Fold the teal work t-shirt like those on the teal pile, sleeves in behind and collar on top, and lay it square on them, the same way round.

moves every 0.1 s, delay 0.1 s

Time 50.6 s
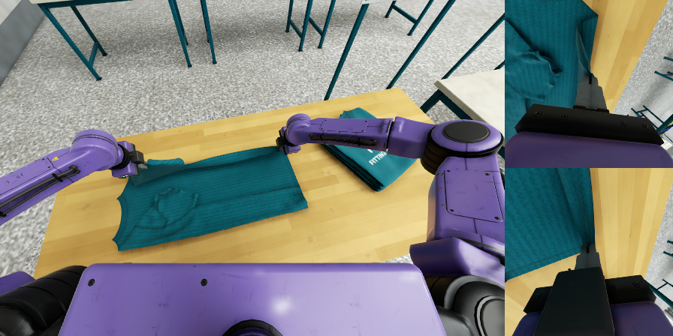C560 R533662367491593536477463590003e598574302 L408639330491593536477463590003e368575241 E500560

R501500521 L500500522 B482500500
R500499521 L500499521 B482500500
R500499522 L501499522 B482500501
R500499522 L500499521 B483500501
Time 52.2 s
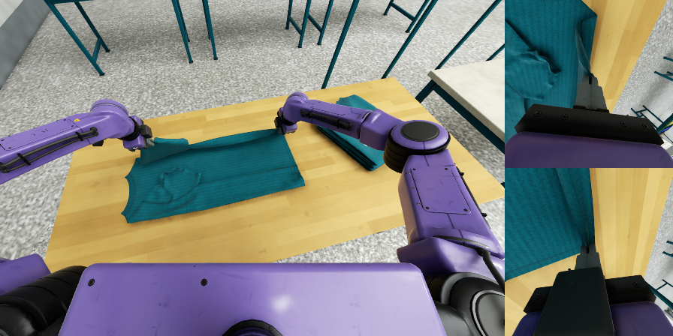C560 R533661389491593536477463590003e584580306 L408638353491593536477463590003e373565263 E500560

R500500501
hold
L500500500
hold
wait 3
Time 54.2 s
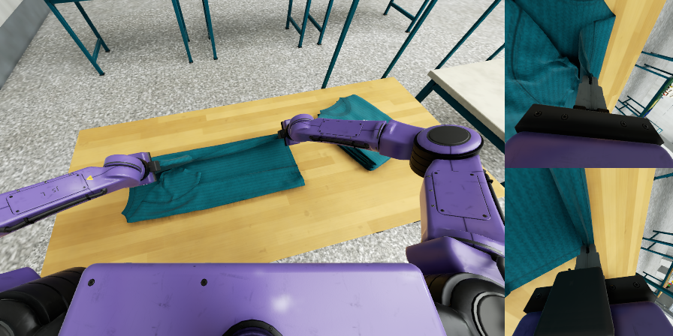C560 R535663383486581557480442579003e596579302 L414649333486581556480442579003e368574246 E500560

R502505492509500502500 L507523478509500502500
R501505493509500502500 L506523480508500502500
R501505494508500502500 L505522482508500502500
R501504495506500502500 L505517487506501501500
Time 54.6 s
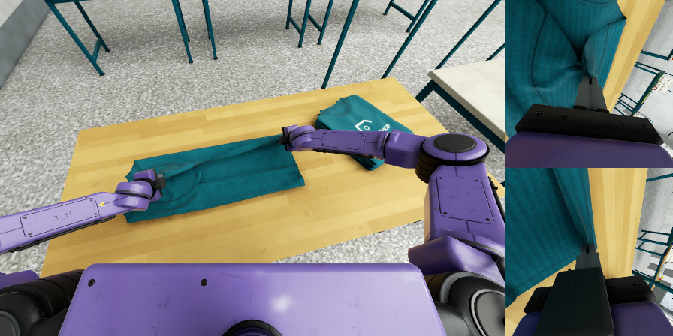C560 R535664380484575564481434573003e600582299 L417657326483575564482434573003e368576244 E500560

R501503496504500502500 L504513491505501501500
R501501498503500501500 L513511494503501498500e503494525
R500501498503500501500e502504498 L510510495502501499500e509477545
Re502505497 L500505497502500501500e513466547
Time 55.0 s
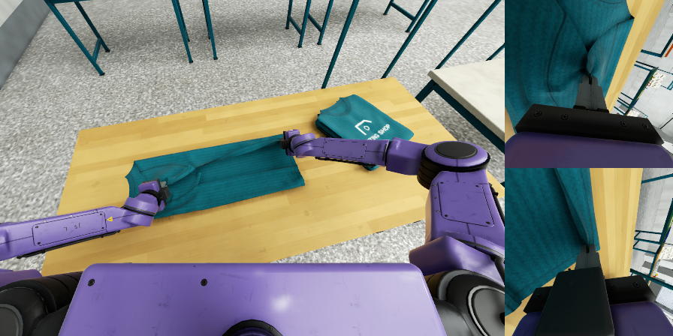C560 R535665379482571568483429569003e602585297 L419662322483571569483429569003e368576248 E500560

L491501499501499503500e509470532
R501500500501500500500 L490499499e505483514
hold
hold
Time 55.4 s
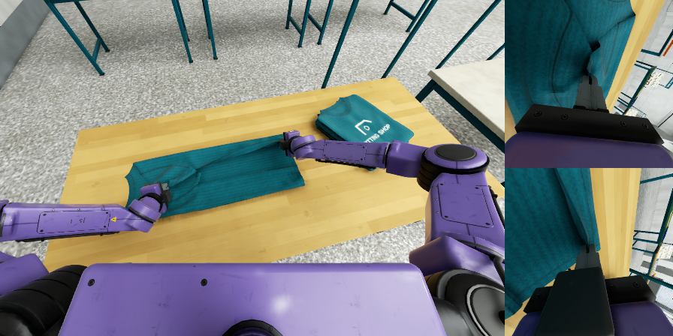C560 R535666379482570570483428568003e603586296 L418663321483570570483428567003e371567260 E500560

hold
hold
hold
hold
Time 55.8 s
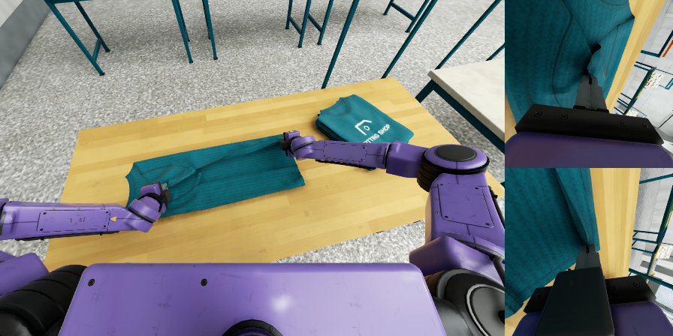C560 R536666379482569570483428567003e603586296 L418663321482570570483428568003e371567260 E500560

hold
hold
hold
hold
L500500500
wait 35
R500500499 L501501498499500500500
R500501499 L501502495498500499500
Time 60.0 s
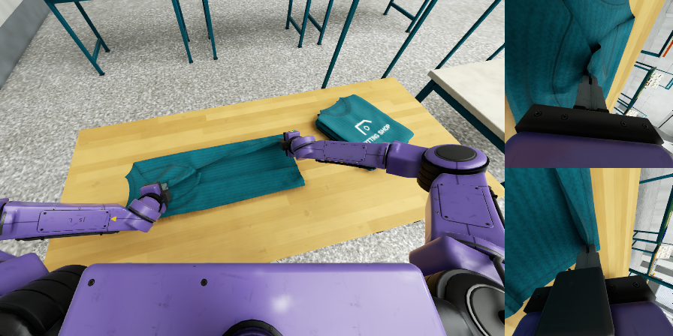C560 R536666379482569570483428567003e603586296 L418663321482570570483428568003e371567260 E500560

R501501498 L502503494496500499500
R501501499500500500510 L502502493496500499510
L502502495
hold
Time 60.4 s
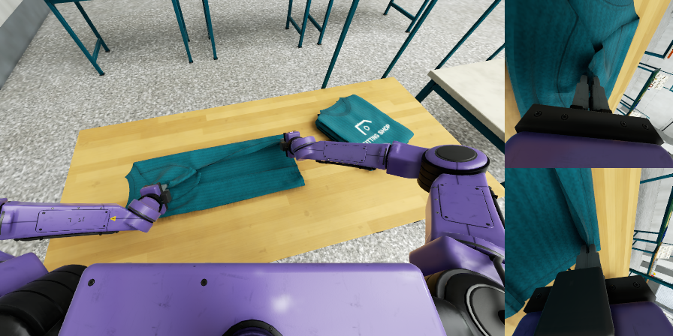C560 R536666378482569570483428567013e603586296 L419664320483572567482431570013e371567260 E500560

R500500500500500500497
hold
hold
R500500499500500500515 L500500500500500500513
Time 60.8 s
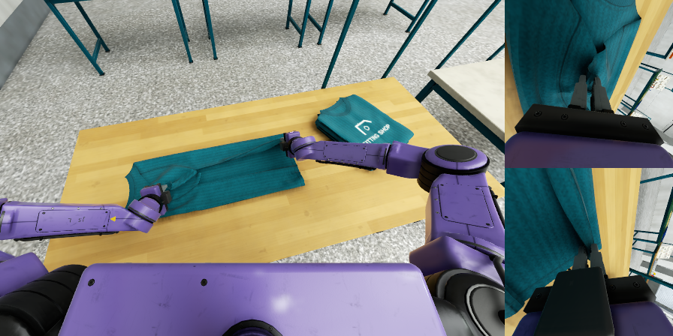C560 R536666378482569570483428567010e603586296 L419664319483573566482432571013e371567260 E500560

hold
hold
hold
L500500499499500500500
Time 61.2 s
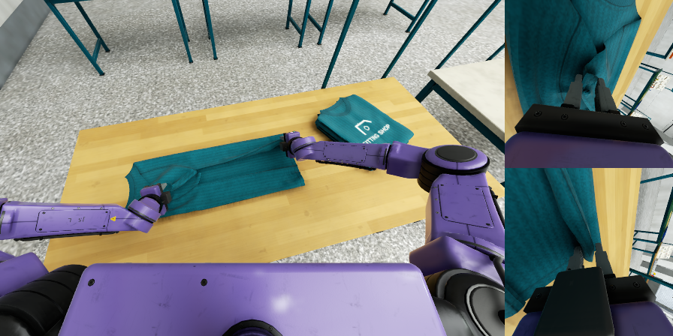C560 R536666378482569570483428567025e603586296 L419664319483573566482432571026e371567260 E500560

R501499496 L500499496497500499500
R502499491500500500504 L502499492494500498500
R504499486499500500500 L503499489491500497500
R504500482498500499500 L504499485489500497500
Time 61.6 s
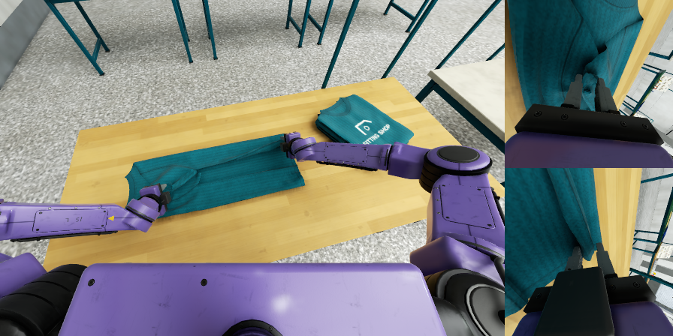C560 R536666377482569570483428567029e604586295 L419664318484576563482435573026e371566259 E500560

R506500479496500499500 L504499484486500497500
R506499476495500499500 L504498484484500496500
R506497475493500499500 L504497485483500496500
R507494475491500498500 L504495485482500496500
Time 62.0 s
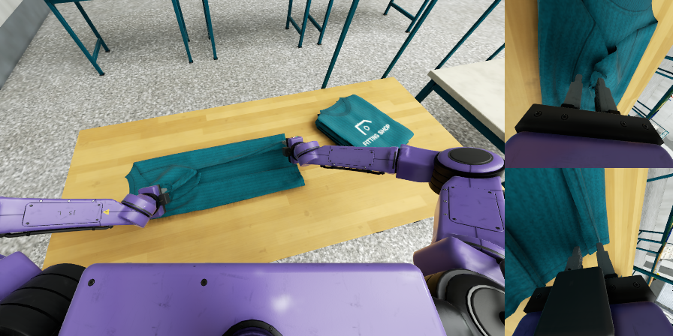C560 R538666370483572567482431570029e607585293 L420664313487585551479447583026e372560259 E500560

R506491475488500497500 L504493486481500496500
R506488476486500496500 L503491487481500495500
R505487478486500496500 L502491490483500496500
R505488482487500496500e503485499 L502491492486500496500
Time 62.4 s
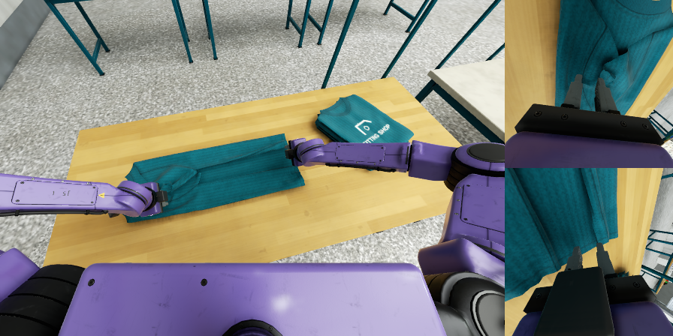C560 R540663362485581557480441578029e610579292 L422662308492594532477467592026e377548264 E500560

R503492487491500498500e502490499 L501494495490500498500
Re500496500
hold
hold
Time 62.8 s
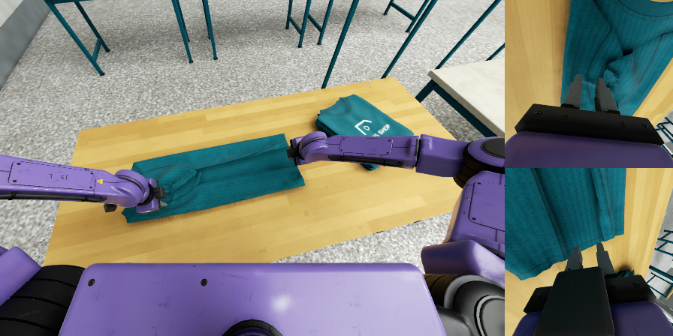C560 R541660358487586549479449584029e611575292 L422660307494597522476477595026e383538268 E500560

R500499500 L500500500
hold
L500499503499498499500
R500500500 L499498508498496499500
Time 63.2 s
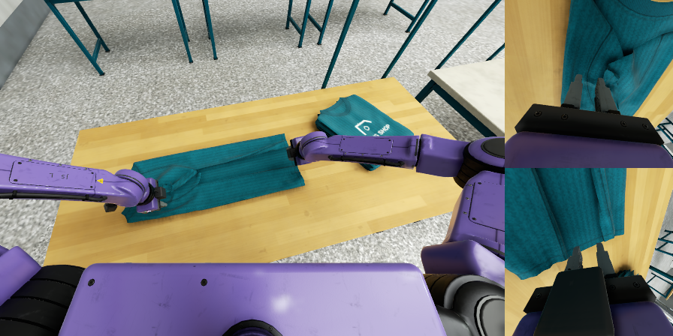C560 R541660358487586549479450584029e611575291 L422660307494597522476478595026e384538268 E500560

L498497515496493499500
L497497520495492498500
L497498523494490498496
L497498525493489497500
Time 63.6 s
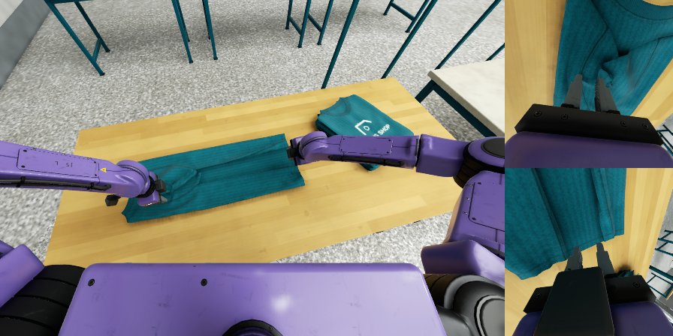C560 R541660358487586549479450584029e611575292 L421659311494598517469482594025e387536271 E500560

L497498526493488497500
L497499527493488497497e505507512
L497500529493487496494
L497502530493486496500
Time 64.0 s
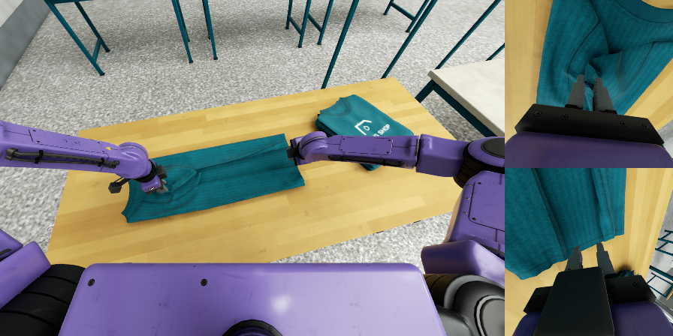C560 R541660358487586549479450584029e611575292 L420659320496600508457491590016e391536276 E500560

L497504531493485495497
L497506530493485495500
L497509527494487495500
L497510522495490496500
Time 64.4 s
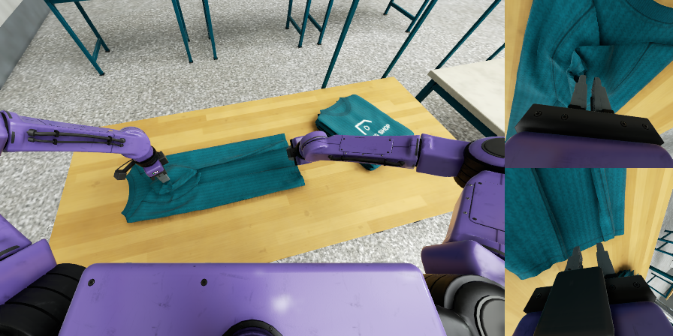C560 R541660358487586549479450584029e611575291 L419660330500600500442500582013e391541281 E500560

L498512516497493497500
L499512510498495498500
L500513505499497499500
L500514502499498499500
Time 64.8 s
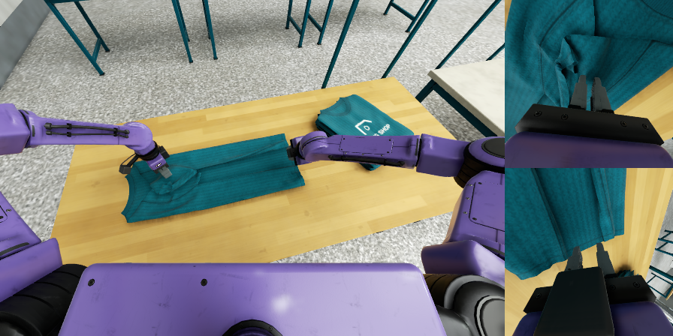C560 R541660358487586549479450584029e611575291 L419664335504600495436506576013e392547285 E500560

L500514501
L499514501
L499512501500499500497
L499510500
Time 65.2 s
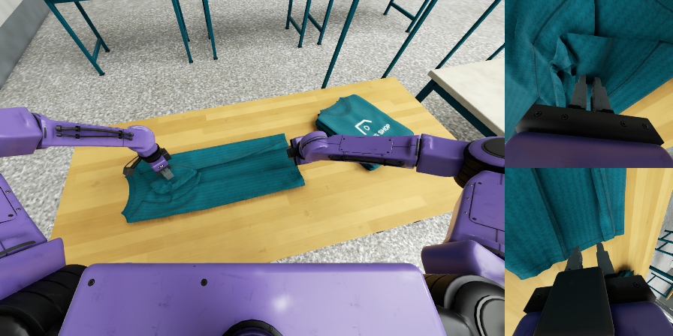C560 R541660358487586549479450584029e611575291 L418668336505600495435507575013e393550287 E500560

L500507500
hold
hold
hold
hold
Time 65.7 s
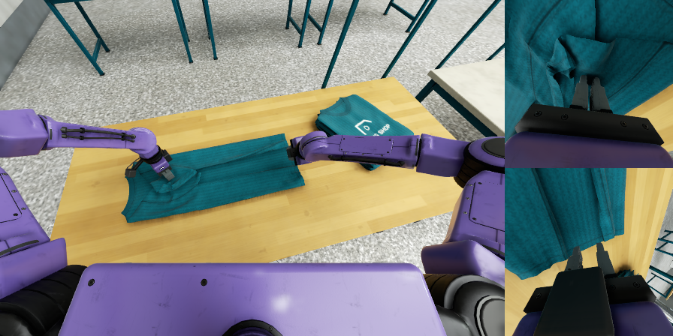C560 R541660358487586549479449584029e611575292 L418670336505600495434507575010e393552289 E500560

L501501498501501501510e498501499
L502501497501501501518e499499499
L503501496
L503501495501500500508
L504501494500500500500
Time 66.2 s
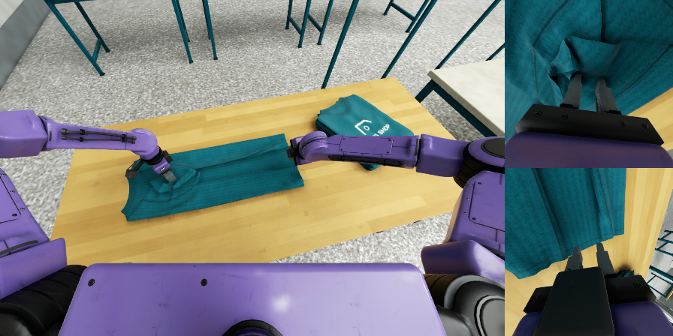C560 R541660358487586549479450584029e611575292 L419671335504600496435505575028e393552289 E500560

L504501494500500500508
L504501495
L504501495499500500508
L505501495
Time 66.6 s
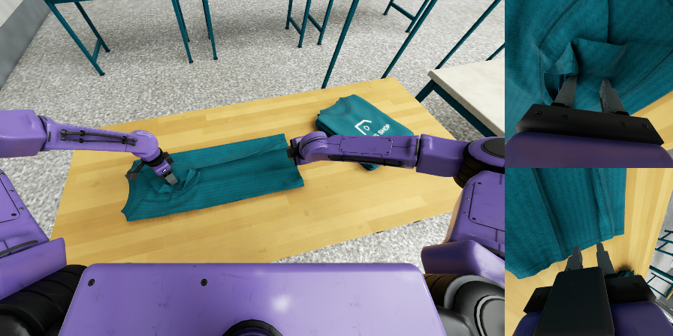C560 R541660358487586549479450584029e611575292 L420670334503600497435505575044e394551288 E500560

L504501495500500500508
L505501494500500500500
L504501494500500500508
L504501494
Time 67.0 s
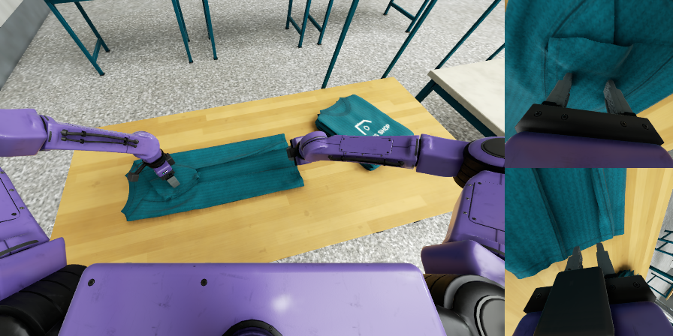C560 R541660358487586549479450584029e611575292 L421670332503600497434505575060e394550289 E500560

L504501495499500500508
L504501495
L504501494499500499508
L504501494
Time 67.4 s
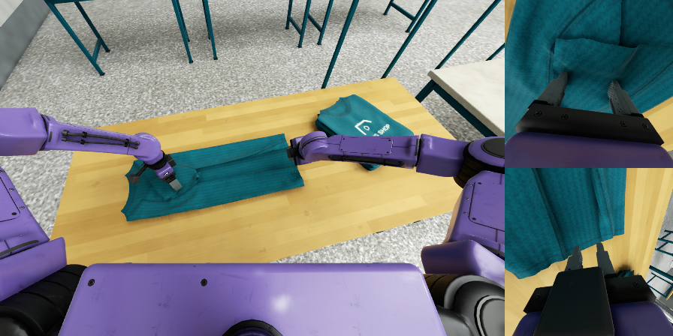C560 R541660358487586549479450584029e611575292 L423670331503600497434504575076e395549289 E500560

L504501494500500499507
L505500494
L504501495
L503501496499500500500
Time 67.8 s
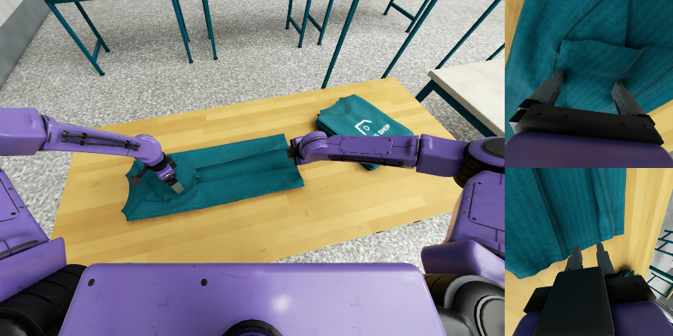C560 R541660358487586549479450584029e611575292 L424670329503600497434505575092e395548289 E500560

L502501497
L502500496
L502499495
L503496494
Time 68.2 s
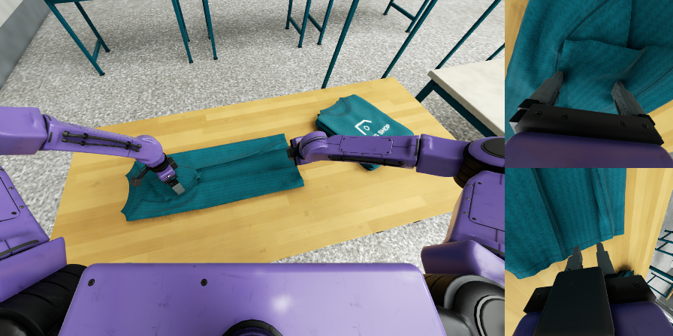C560 R541660358487586549479450584029e611575292 L425670328503600497434505575092e396547289 E500560

L504494495499500500497
L506490496500500500496
L507486499500500500497
L509482502e499490494
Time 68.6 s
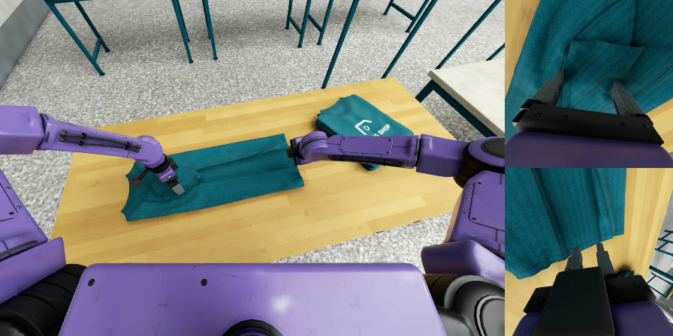C560 R541660358487586549479450584029e611575291 L426668327503600496434505575088e396545288 E500560

L511479503500500500494
L512477505501500501500
L511479505
L508485504
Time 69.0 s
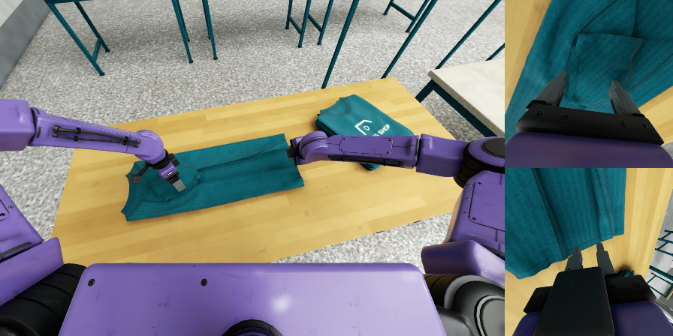C560 R541660358487586549479450584029e611575291 L429662327503600497434504575079e397542287 E500560

hold
hold
L500500500
hold
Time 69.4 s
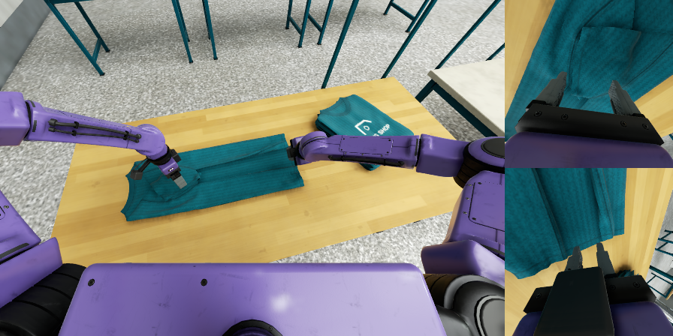C560 R541660358487586549479450584029e611575292 L431658328502600497434503575079e398539286 E500560

hold
B500500497
B500500486
B500500470
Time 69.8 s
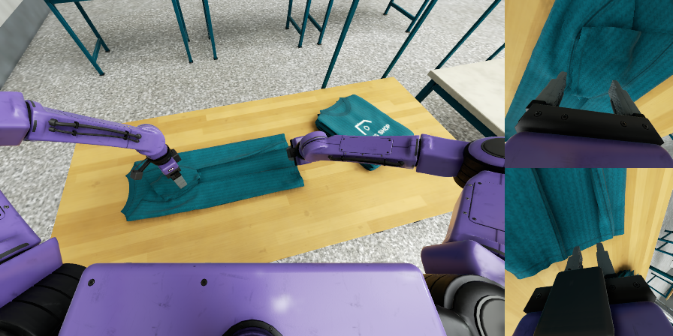C560 R541660358487586549479450584029e611575292 L431658328502600497434503575079e398539286 E500560

R502500500 L501499500 B500500453
L503499500 B500500441
B500500431
R502500499 L502500500 B500500425
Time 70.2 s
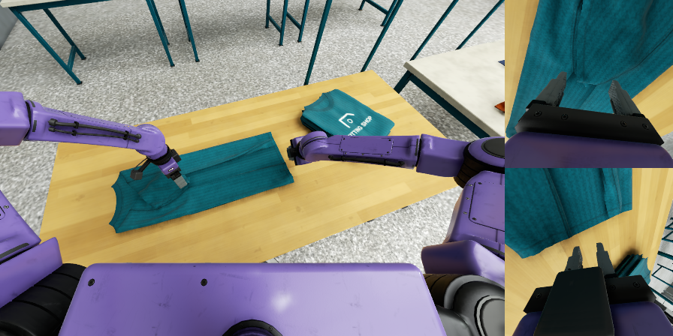C560 R541660358488586549479450584029e612575291 L431658328502600497434504575079e398539286 E500560

B500500422
B500500423
B500500427
B500500436
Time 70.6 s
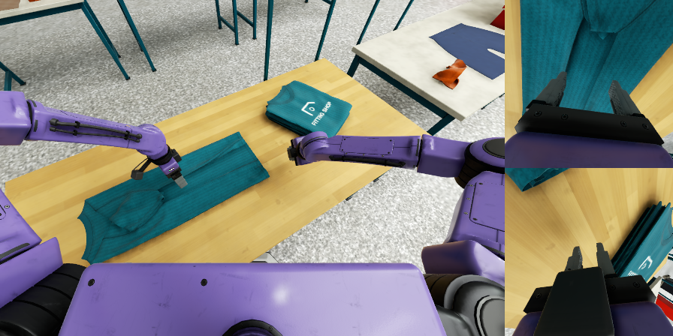C560 R541660357487586549479450584029e612575291 L432658329502600497434504575079e398539286 E500560

B500500447
B500500462
R498499500 L498500500 B500500478
L498500499
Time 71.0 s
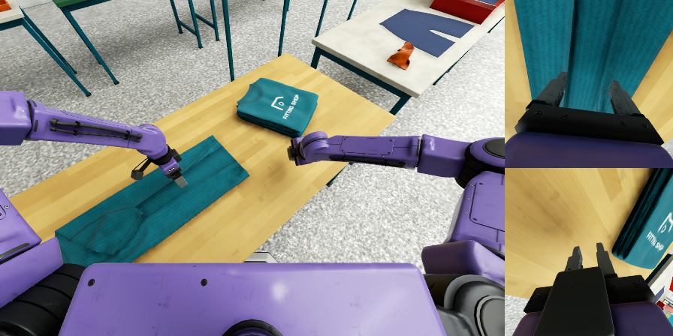C560 R541660357487586549479450584029e611575291 L431658329502600497434503575079e398539286 E500560

R497500501
L498500499
R499500500
hold
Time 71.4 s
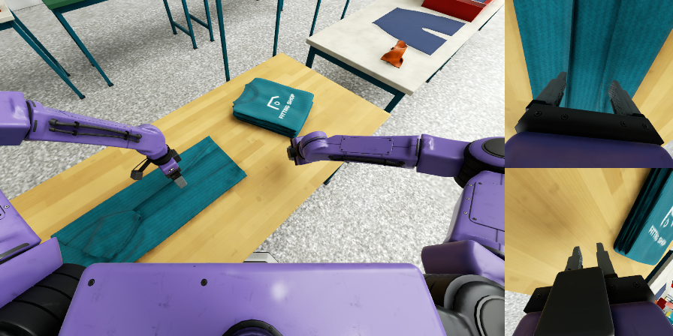C560 R541660358487586549479450584029e611575291 L431658328502600497434503575079e399539286 E500560

hold
R495500498498502501500 L504500512500500500493
R490500497497505502503 L508500525500499500483
R484500495495508503500 L513501538
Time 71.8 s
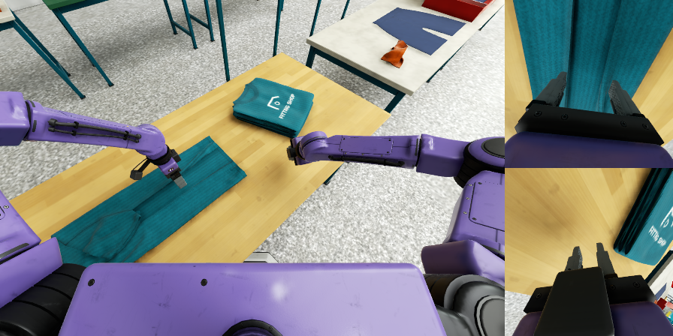C560 R541660358487586549479450584029e611575292 L431658329502600497434503575072e398539287 E500560

R482500495494510504500 L515501545500499499490
R479500493493511504500 L516502549
R477500492492512504500 L517502551500499499489
R475500491491513504500 L517503551e522528524
